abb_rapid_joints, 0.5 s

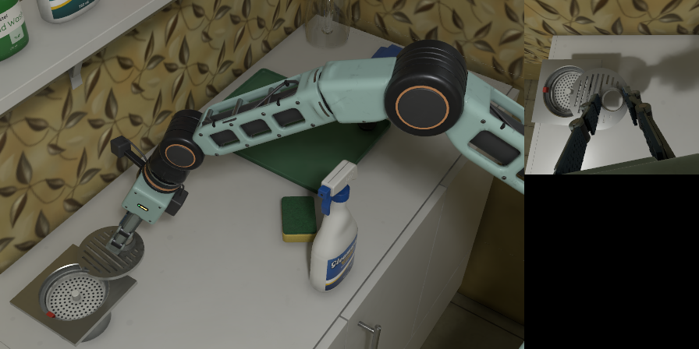R joints -23 55 4 67 -6 30 5, 723 329 137, 44 21 -87, 42 -91 -1, 42. Torso joints 428. Base. Camera -2 780 1078, 48 -53 -70, -75 -66 -1
MoveAbsJ [-23.1,54.5,4.2,66.8,-6.0,29.6,4.6], vmax, fine, tool0;
g_MoveTo 41.7;
Set_torso [427.5];
Set_base [0.0,0.0,0.0];

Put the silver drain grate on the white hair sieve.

MoveAbsJ [-25.4,64.0,9.1,50.2,-6.7,36.2,-2.1], vmax, fine, tool0;
g_MoveTo 32.2;
